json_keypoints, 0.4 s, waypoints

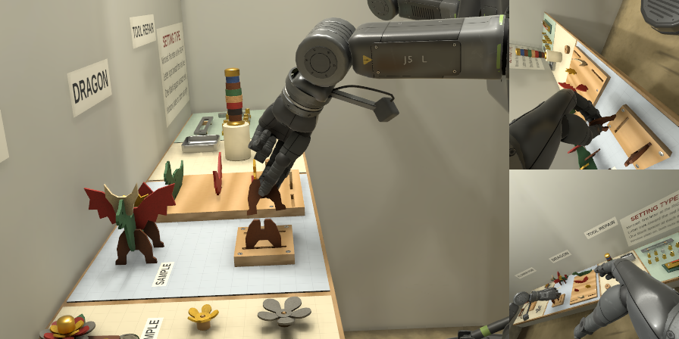R 292 -30 368, 9 89 -45, 99 -14 -8, 96, tips 15 -12 123, 21 106 124, 4 106 125, -13 107 122, -28 104 102. L 473 466 62, 49 30 -82, -17 95 25, 0, tips 15 -40 124, 24 -54 125, 7 -54 125, -10 -42 56, -22 -41 51. Base. Camera 301 1262 325, 22 -94 -28, -98 -21 -6
{"right": {"points": [281.2, -135.9, 422.7, 234.8, -21.2, 373.2, 349.2, -37.9, 363.4], "thumb": [14.9, -12.0, 123.1], "index": [21.1, 105.6, 124.2], "middle": [3.9, 106.3, 125.3], "ring": [-12.6, 106.7, 121.6], "little": [-28.2, 104.4, 102.2]}, "left": {"points": [414.3, 430.4, 160.4, 471.2, 475.7, 64.5, 474.5, 456.6, 59.5], "thumb": [15.2, -40.4, 123.8], "index": [23.6, -54.0, 125.1], "middle": [6.9, -54.0, 125.1], "ring": [-10.4, -41.9, 56.2], "little": [-21.7, -41.2, 51.4]}, "base": [0.0, 0.0, 0.000]}

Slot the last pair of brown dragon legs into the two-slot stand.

{"right": {"points": [281.4, -136.3, 422.5, 235.0, -21.5, 373.1, 349.3, -38.2, 363.2]}, "left": {"points": [413.7, 437.8, 150.2, 471.1, 481.5, 53.7, 473.8, 462.3, 48.7], "thumb": [17.7, -61.0, 114.8], "index": [21.4, -44.1, 121.1], "middle": [5.7, -44.2, 120.2], "ring": [-10.1, -41.7, 56.5], "little": [-21.1, -40.7, 51.8]}, "base": [0.0, 0.1, 0.000]}
